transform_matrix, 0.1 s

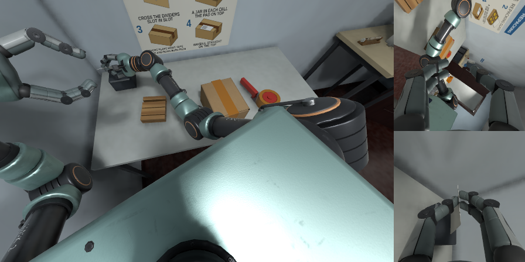R 759 24 182, 67 71 -23, 47 -17 87, 0, tips 0 -8 145, 12 6 146, -12 6 146. L 428 40 401, 11 -90 -43, 41 -36 84, 40, tips 0 29 146, 12 -28 147, -12 -28 147. Base. Camera 106 -33 589, 36 -24 -90, -54 -84 0
right matrix: -0.577 0.470 0.668 0.759 0.685 -0.167 0.709 0.024 0.444 0.867 -0.226 0.182; gripper: 0.000; thumb: 0.000 -0.008 0.145; index: 0.012 0.006 0.146; middle: -0.012 0.006 0.146
left matrix: 0.905 0.413 0.105 0.428 0.267 -0.357 -0.895 0.040 -0.332 0.838 -0.433 0.401; gripper: 0.040; thumb: 0.000 0.029 0.146; index: 0.012 -0.028 0.147; middle: -0.012 -0.028 0.147
base: 0.000 0.000 0.000

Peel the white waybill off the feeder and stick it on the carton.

right matrix: -0.594 0.470 0.653 0.784 0.683 -0.133 0.718 0.035 0.424 0.873 -0.242 0.216; thumb: 0.000 -0.003 0.143; index: 0.012 0.002 0.143; middle: -0.012 0.002 0.144
left matrix: 0.905 0.413 0.105 0.428 0.267 -0.356 -0.895 0.040 -0.333 0.838 -0.433 0.401; thumb: 0.000 0.028 0.146; index: 0.012 -0.027 0.147
